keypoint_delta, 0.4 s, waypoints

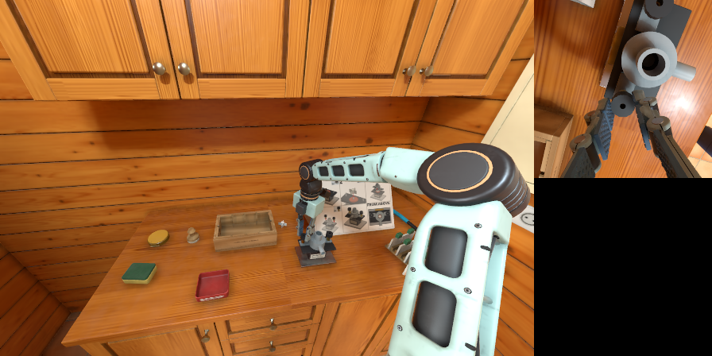R 148 534 517, 0 100 0, 67 0 -75, 26. Base. Camera 662, 0 48 88, 100 0 0

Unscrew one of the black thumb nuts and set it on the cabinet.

R501501501509500465488500535 B500500500
